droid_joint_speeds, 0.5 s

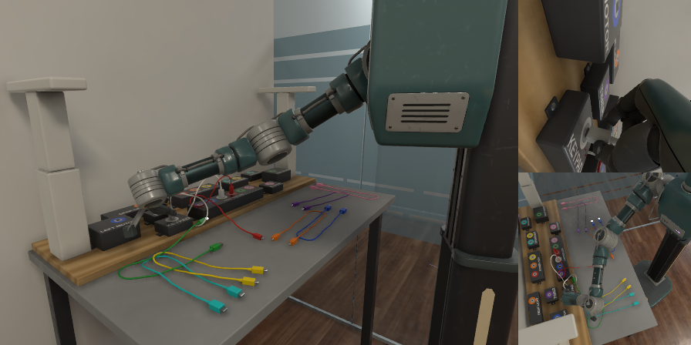R joints 56 2 -75 48 -3 -99 48, 636 -119 73, -21 -76 -61, 95 -29 4, 1, tips 13 40 122, 15 65 126, 7 45 63, -11 43 56, -23 42 51. Torso joints 753. Base. Camera 114 625 402, 31 -92 -23, -95 -31 -1

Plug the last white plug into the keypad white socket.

[0.00, -0.02, 0.02, -0.04, 0.00, -0.02, 0.02, 1.00, 0.000, 0.000, 0.000, 0.000, 0.000, 0.000, 0.000, 0.000, 0.000, 0.000, 0.000, 0.000, 0.000, 0.000, 0.000, 0.000, 0.000, 0.000, 0.000]
